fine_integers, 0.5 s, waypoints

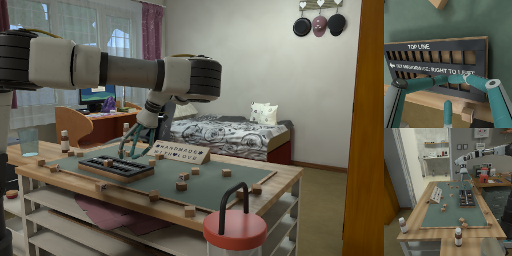R 508 -54 91, -4 47 -88, -66 -68 -33, 26, tips 0 -7 200, 6 3 199, -38 22 200. Base. Camera -362 -863 398, 84 52 -17, 53 -85 0
50849,-5366,9094,-25158,9338,2860,2592,0,-688,19991,582,332,19941,-3847,2237,19966,0,0,0

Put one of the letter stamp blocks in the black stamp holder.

51539,-17142,8871,-29518,14729,2776,2575,0,-693,19981,506,264,19918,-3837,2238,19973,0,2,-1
